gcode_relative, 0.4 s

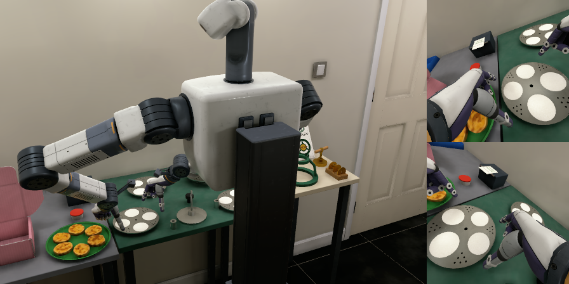R 514 130 51, -10 25 -96, 92 40 1, 71, tips 15 -12 123, 15 104 124, 7 44 74, -10 40 65, -22 39 59. L 453 297 51, 8 -25 -96, -96 -28 -1, 72, tips 15 12 123, 15 -106 124, 6 -44 74, -10 -40 66, -21 -39 60. Base. Camera -887 499 937, 84 -38 -39, -41 -91 1

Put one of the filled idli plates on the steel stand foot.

T1 G91 G1 X-1.1 Y-0.2 Z-21.4 A0.0 B0.0 C0.0 S70.7
T2 G91 G1 X-0.5 Y-0.6 Z-22.2 A0.0 B0.0 C0.0 S71.5
